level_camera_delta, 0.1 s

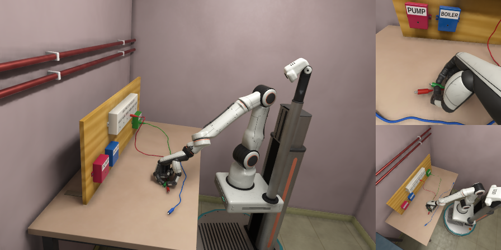R -31 757 1075, -10 89 -45, -94 7 35, 1, tips 25 46 154, 27 74 156, 9 62 97, -14 57 87, -30 57 78. Base. Camera 757, 4 37 93, 99 -12 0

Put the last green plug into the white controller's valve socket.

R499502501500500500499t500511496i502491494m500500496r500501496l500501497
